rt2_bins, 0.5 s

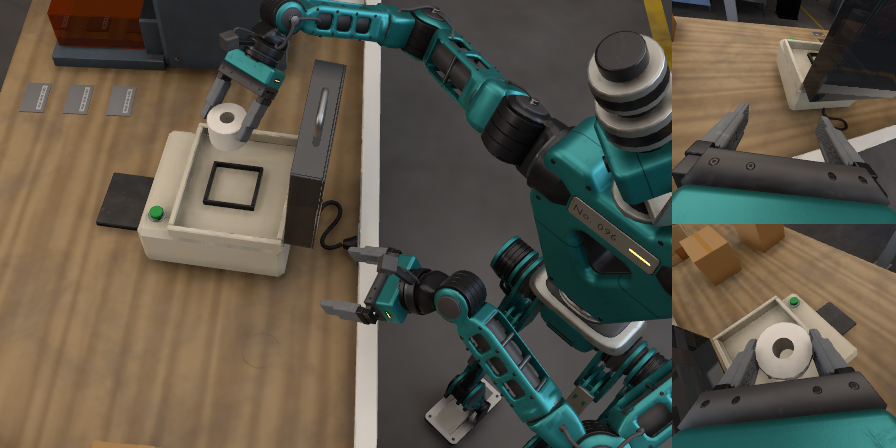R 357 -597 222, 76 13 -64, 17 -99 0, 69. L 395 -259 166, 31 -82 -49, -93 -37 3, 94. Camera 849 174 1303, -38 -38 -84, -73 68 2

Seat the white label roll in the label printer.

0 145 154 112 127 129 160 95 128 128 128 128 128 128 0
